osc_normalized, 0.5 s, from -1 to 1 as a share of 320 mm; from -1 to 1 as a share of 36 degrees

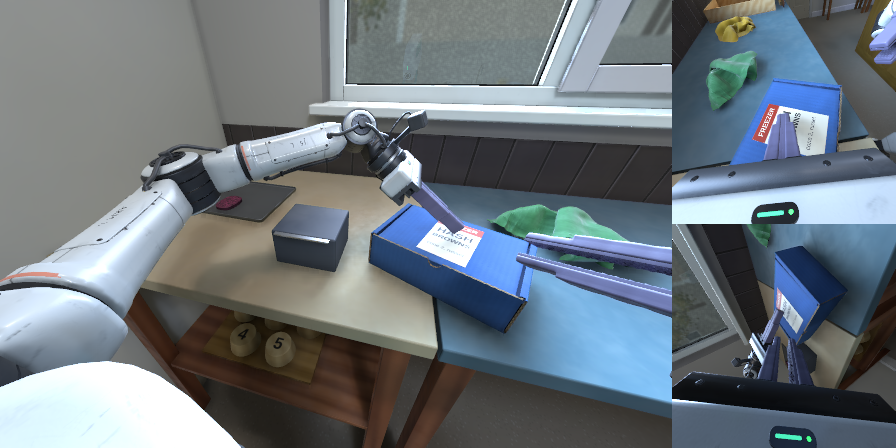R 446 -26 179, 60 68 -41, -61 6 -79, 14. L 586 73 107, 22 -76 -62, -96 -28 0, 0. Base. Head 34 33. Camera 143 50 351, 69 48 -54, 57 -82 0

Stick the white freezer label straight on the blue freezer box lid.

[-0.003, -0.002, 0.001, 0.000, 0.000, 0.000, 0.78, -0.015, 0.001, -0.034, 0.000, 0.000, 0.000, 0.99, 0.000, 0.000, 0.000, 0.000, 0.000]
